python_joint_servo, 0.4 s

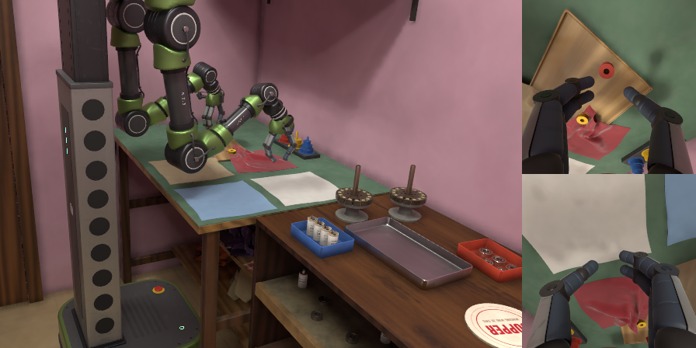R joints -13 2 122 -15 -86 -161, 500 -156 888, 0 0 -100, -98 18 0, 30, tips 0 -24 145, 12 23 146, -12 23 147. L joints 7 -5 129 -14 -87 -161, 450 293 889, 0 0 -100, 87 50 0, 41, tips 0 30 145, 12 -29 146, -12 -29 147. Torso joints 586. Base. Camera -405 -1582 1445, 47 81 -35, 87 -48 6
right.servo_j([-0.221, 0.034, 2.122, -0.259, -1.497, -2.809])
right.gripper.move(0.030)
right.move_thumb(0.000, -0.024, 0.145)
right.move_index(0.012, 0.023, 0.146)
right.move_middle(-0.012, 0.023, 0.147)
left.servo_j([0.122, -0.085, 2.258, -0.248, -1.515, -2.814])
left.gripper.move(0.041)
left.move_thumb(0.000, 0.030, 0.145)
left.move_index(0.012, -0.029, 0.146)
left.move_middle(-0.012, -0.029, 0.147)
torso.move(0.586)
base.move(0.000, 0.000, 0.000)

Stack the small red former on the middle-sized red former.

left.servo_j([0.147, -0.146, 2.211, -0.238, -1.407, -2.811])
left.move_middle(-0.012, -0.030, 0.147)
